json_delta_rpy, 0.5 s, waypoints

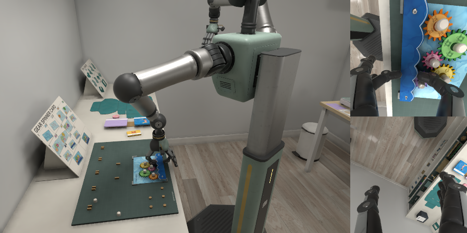R 557 -404 487, 0 0 -100, 0 100 0, 126, tips 0 -75 145, 23 74 147, 0 74 147, -23 74 147. L 236 358 23, -2 -2 -100, 56 83 -3, 29, tips 0 26 129, 23 -77 145, 0 -21 131, -23 -78 145. Base. Camera -521 987 744, 65 -63 -42, -69 -72 1

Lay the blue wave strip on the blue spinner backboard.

{"right": {"position": {"x": 0.2, "y": 0.2, "z": -0.2}}, "left": {"position": {"x": -2.8, "y": 6.8, "z": 17.5}, "grip": 0.31, "thumb": {"thumb_x": 0.0, "thumb_y": 4.2, "thumb_z": -0.2}, "index": {"index_x": 0.0, "index_y": -10.5, "index_z": -6.0}, "middle": {"middle_x": 0.0, "middle_y": -6.1, "middle_z": 0.1}, "ring": {"ring_x": 0.0, "ring_y": -11.5, "ring_z": -5.5}}, "base": {"forward": -0.1, "left": 0.1, "turn_left": 0.0}}
